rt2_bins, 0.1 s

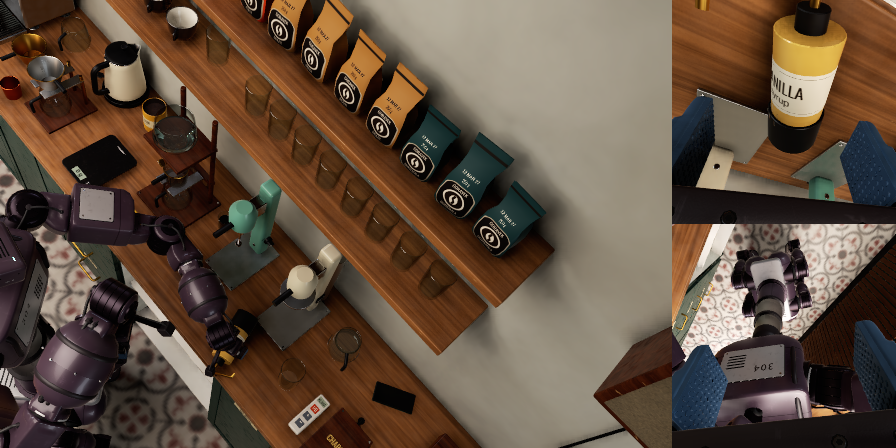R 419 -152 721, 0 0 -100, 0 -100 0, 94. L 660 19 155, 17 17 -97, -86 51 -6, 94. Camera 617 -577 2039, 17 49 -86, 98 3 21

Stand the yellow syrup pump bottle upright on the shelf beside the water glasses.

0 128 128 128 128 128 128 0 127 128 124 121 135 133 1
